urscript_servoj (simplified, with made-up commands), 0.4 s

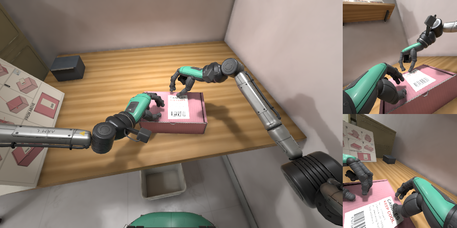R joints 42 21 -29 86 70 -61 -16, 571 -18 97, -5 46 -88, 70 64 30, 18, tips 16 27 125, 23 60 126, 6 60 125, -10 40 66, -21 39 59. L joints 89 55 -119 127 -25 -48 130, 473 43 95, 43 -48 -76, -84 11 -54, 20, tips 15 -29 124, 24 -64 125, 6 -64 125, -10 -41 66, -21 -40 59. Torso joints 250. Base. Head 0 44. Camera 130 1 496, 63 0 -78, 0 -100 0
right: servoj([0.7276, 0.3624, -0.4978, 1.4957, 1.2162, -1.0650, -0.2788])
right: rq_move(208)
right: set_thumb([0.016, 0.027, 0.125])
right: set_index([0.023, 0.060, 0.126])
right: set_middle([0.006, 0.060, 0.125])
right: set_ring([-0.010, 0.040, 0.066])
right: set_little([-0.021, 0.039, 0.059])
left: servoj([1.5598, 0.9581, -2.0779, 2.2248, -0.4386, -0.8439, 2.2644])
left: rq_move(202)
left: set_thumb([0.015, -0.029, 0.124])
left: set_index([0.024, -0.064, 0.125])
left: set_middle([0.006, -0.064, 0.125])
left: set_ring([-0.010, -0.041, 0.066])
left: set_little([-0.021, -0.040, 0.059])
set_torso([0.250])
set_base([0.000, 0.000, 0.0000])
set_head([-0.0017, 0.7756])

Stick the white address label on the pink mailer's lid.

right: servoj([0.6640, 0.3957, -0.4944, 1.5810, 1.1991, -1.0567, -0.2505])
right: rq_move(184)
right: set_thumb([0.005, 0.019, 0.125])
right: set_middle([0.006, 0.060, 0.126])
right: set_little([-0.021, 0.039, 0.060])
left: servoj([1.5429, 0.9344, -2.0938, 2.1934, -0.4727, -0.8503, 2.2966])
left: rq_move(198)
left: set_thumb([0.014, -0.028, 0.125])
left: set_index([0.023, -0.064, 0.125])
left: set_middle([0.006, -0.063, 0.125])
left: set_ring([-0.010, -0.040, 0.066])
set_base([0.000, 0.000, -0.0002])
